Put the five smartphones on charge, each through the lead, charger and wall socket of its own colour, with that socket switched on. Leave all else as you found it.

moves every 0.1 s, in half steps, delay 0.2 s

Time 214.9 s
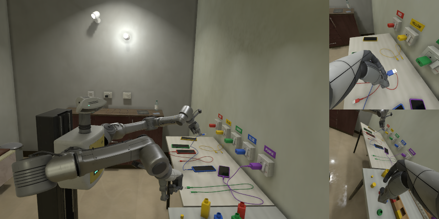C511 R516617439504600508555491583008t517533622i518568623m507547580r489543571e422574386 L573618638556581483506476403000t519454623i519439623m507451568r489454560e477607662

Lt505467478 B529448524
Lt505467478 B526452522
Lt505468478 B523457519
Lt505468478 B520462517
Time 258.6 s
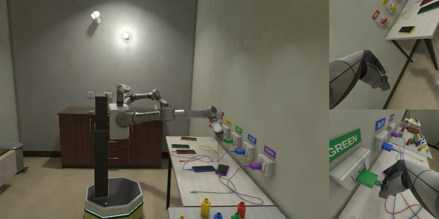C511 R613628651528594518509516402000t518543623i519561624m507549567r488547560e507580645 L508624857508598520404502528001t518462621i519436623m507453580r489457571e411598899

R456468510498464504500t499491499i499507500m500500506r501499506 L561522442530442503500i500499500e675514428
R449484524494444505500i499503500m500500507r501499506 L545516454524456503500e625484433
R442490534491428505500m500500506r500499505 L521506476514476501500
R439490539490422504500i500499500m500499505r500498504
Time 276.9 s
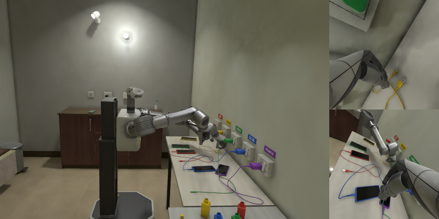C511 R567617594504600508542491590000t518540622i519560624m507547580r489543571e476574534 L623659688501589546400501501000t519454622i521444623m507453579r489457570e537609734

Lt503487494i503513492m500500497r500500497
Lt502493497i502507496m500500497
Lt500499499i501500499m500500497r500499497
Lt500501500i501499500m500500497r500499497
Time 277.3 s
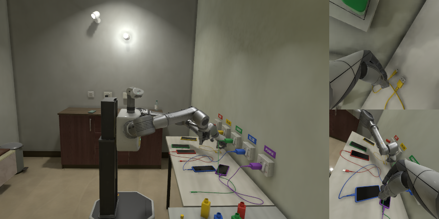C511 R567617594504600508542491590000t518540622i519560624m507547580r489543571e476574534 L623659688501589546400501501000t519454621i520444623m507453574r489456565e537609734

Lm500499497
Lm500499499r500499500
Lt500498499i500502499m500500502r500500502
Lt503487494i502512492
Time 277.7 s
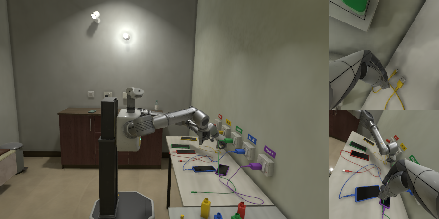C511 R567617594504600508542491590000t518540622i519560624m507547580r489543571e476574534 L623659688501589546400501501000t519456622i521443623m507452570r489455563e537609734

L497490503t502491495i502509494m500501503r500501502
L496478501t500502499i500497499m500499503r500501504
L496476501t498512501i499487502m500500507r500501506
Lt497514502i497486502r500501506
Lt498510502i498491502m500501504r500500503
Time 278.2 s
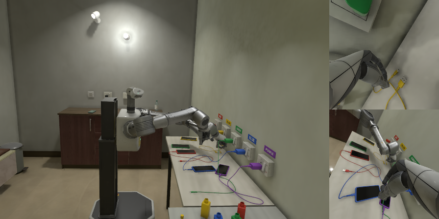C511 R567617594504600508542491590000t518540622i519560624m507547580r489543571e476574534 L623656688501589546400501501000t519456620i521442622m507452574r489456567e537608734

hold
Lt500500501i499501500
L499508501500504500500t500499500
L499524501500508500500
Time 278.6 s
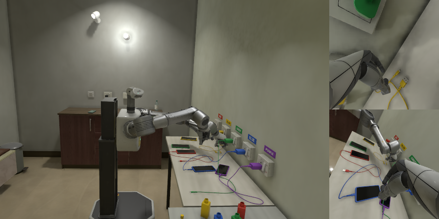C511 R567617594504600508543491590000t518540622i519560624m507547580r489543571e476574534 L623656688501589546400501501010t517468622i519430624m507453580r489457571e537608734

L501536501500508500500t500499500i500501500
L501538501499506499500t500499500
L500534500499504499500t500499500
L499526501
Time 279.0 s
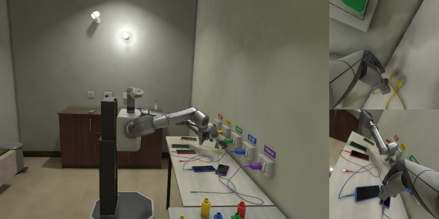C511 R567617594504600508543491590000t518540622i519560624m507547580r489543571e476574534 L623661688503589546400501506009t517467622i518431624m507453580r489457571e537612735

L499518501500502500500t500499500
L497514503
L497514503t500498499
Lt501494498i501505498m500500498r500500498
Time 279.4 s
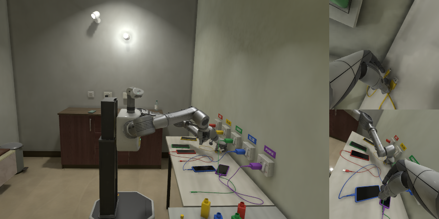C511 R567617594504600508542491590000t518540622i519560624m507547580r489543571e476574534 L624666688505589545400501508008t517466622i518432623m507453580r489457571e537614735

Lt502489497i502511496m500500496r500500497
Lt503484495i503516493r500500497
Lt501487496i503513495m500500497r500500497
Lt500490497i501508497m500500497r500500497
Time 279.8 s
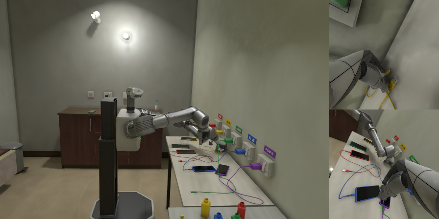C511 R567617594504600508542491590000t518540622i519560624m507547580r489543571e476574534 L624667688505589545400502508000t518459619i519439620m507453577r489456569e537615735

Lt501482493i503516492m500500497r500500497
Lt503473487i505524485m500500497r500499497
L497510503t503472486i506524484m500500497r500499497
L497512503t503471485i506526483m500500497r500499497
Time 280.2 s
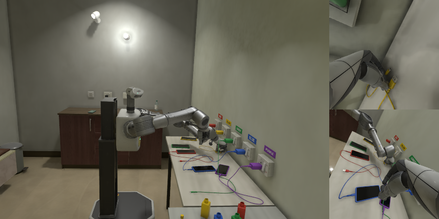C511 R567617594504600508542491590000t518540622i519560624m507547580r489543571e476574534 L624667688505589545400501508000t518458620i520440620m507453573r489456565e537615735

Lt503470484i506526481m500499497
Lt503470484r500499498
Lt503470484m500499498
L498512504t503470484i506527481m500499499r500498499
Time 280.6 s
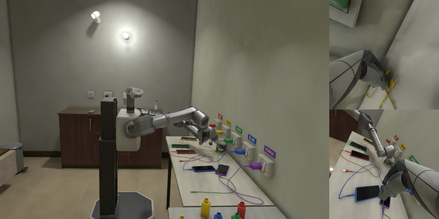C511 R566617594504600508542491590000t518540622i519560624m507547580r489543571e476574534 L623667688505589545400502508000t518458620i520440621m507453569r489455562e537615735

L498510504t503470484
L498508504t503470484
L498506504t503470483
L498504504t503470483
L498502504t503470483i506527480
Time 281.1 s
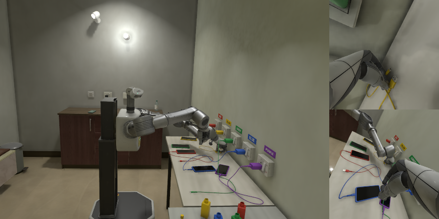C511 R567617594504600508543491590000t518540622i519560624m507547580r489543571e476574534 L623666688505589545400501508000t518457621i520441622m507451568r489453560e537615735

L498498504t503470483
L498492504t503470482
L498486504t503470482i506527479
L494478503t503474485i505524482m500500499e503486494
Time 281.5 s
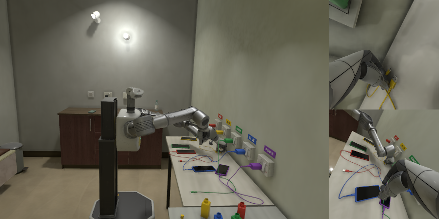C511 R567617594504600508543491590000t518540622i519560624m507547580r489543571e476574534 L624666688504589545400501508000t518457622i520441622m507451568r489453560e537614735

L493474501t502479488i504520486m500499498r500499498e503484494
L496472501t501484491i503515490m500499498e500482497
L497472503t501488494i502512493
L497480503t501488494m500500501r500501500
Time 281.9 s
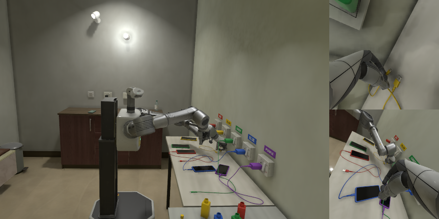C511 R567617594504600508542491590000t518540622i519560624m507547580r489543571e476574534 L623662688504589545400501508000t518457621i520441622m507451566r489452559e537611736

L497490503t501487495i502511495r500501501
Lt501484493i503514493m500501501
L499498501t499503503i499497504m499502514r500503512
Lt499506502i499495503m499502510r500503509
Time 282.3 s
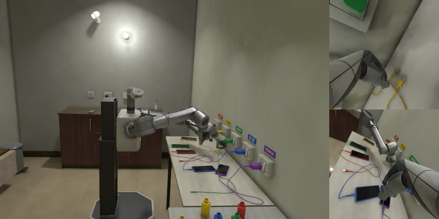C511 R567617594504600508542491590000t518540622i519560624m507547580r489543571e476574534 L623659688504589545400501508000t519454620i521444621m507451567r489453559e537609736

L497488503t499509501i499492502r500501506
L497476503t499508500i499492500m500500502r500500503
L496478501m500500502r500500503
Lm500500502
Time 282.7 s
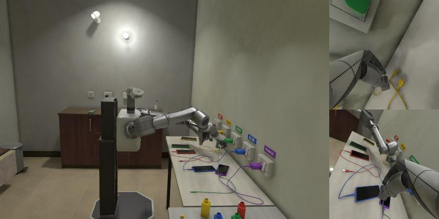C511 R567617594504600508542491590000t518540622i519560624m507547580r489543571e476574534 L623657688504589545400501508002t517463622i519436624m506453577r489456569e537608736

Lt500501500m500500502
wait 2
L496502501497500500500
L494510500493500501500
L494522500489502502500
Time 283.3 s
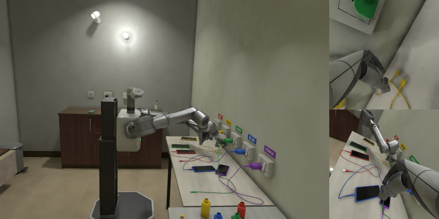C511 R567617594504600508543491590000t518540622i519560624m507547580r489543571e476574534 L623656688504589545400501508006t517465622i519433624m507453580r489456571e537608737

L493530498487504501500
L497532500489504499500
L503530500492502500500
L504522502
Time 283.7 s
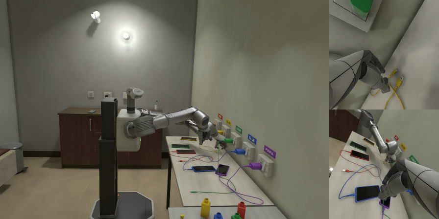C511 R567617594504600508542491590000t518540622i519560624m507547580r489543571e476574534 L622662687504592538400501509006t517465622i519433624m507453580r489456571e537612740

L504516502
L501512501
L499512501
L497512500
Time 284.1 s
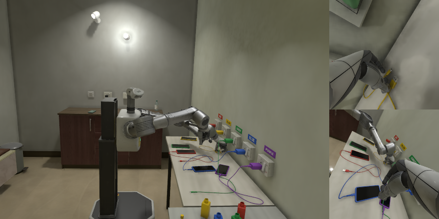C511 R567617594504600508543491590000t518540622i519560624m507547580r489543571e476574534 L624666687505593536400501510005t517465622i519433623m507453580r489456571e537615740

Li499500501
Lt500501500i499499501
Lt500496499i500503499m500500499r500500499
L496512501t500491498i501507498m500500497r500500497
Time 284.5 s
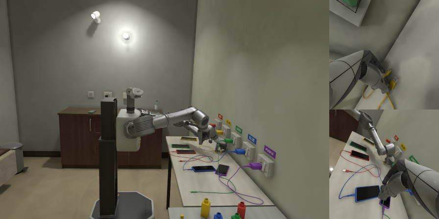C511 R567617594504600508542491590000t518540622i519560624m507547580r489543571e476574534 L624666687505593536400502510006t517466622i518434623m507453580r489456571e537615739

L496512501t502480493i503517492m500500496
Lt503472488i505525485m500500496r500500497
Lt503472486i506525484m500500497r500500497
Lt503471485i506525483m500500497r500500497
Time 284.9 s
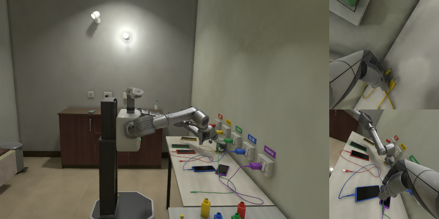C511 R567617594504600508542491590000t518540622i519560624m507547580r489543571e476574534 L624667687505593536400501510000t518458620i520440620m507453576r489456568e537615740

Lt503471485i506526482m500500497r500500497
L497512503t503470484m500500497r500499497
Lt503470484i506526481m500500497r500499497
Lt503470484m500500497r500499497
